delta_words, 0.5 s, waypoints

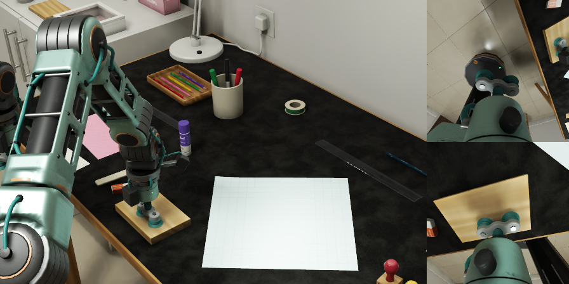R -191 952 1189, 0 100 0, 60 0 -80, 0. L -433 764 1134, 0 100 0, 99 0 -15, 40. Camera 970, -3 54 84, 100 6 0

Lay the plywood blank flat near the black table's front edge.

R down 2 tipaway 0 open 40 L away 1 tipaway 0
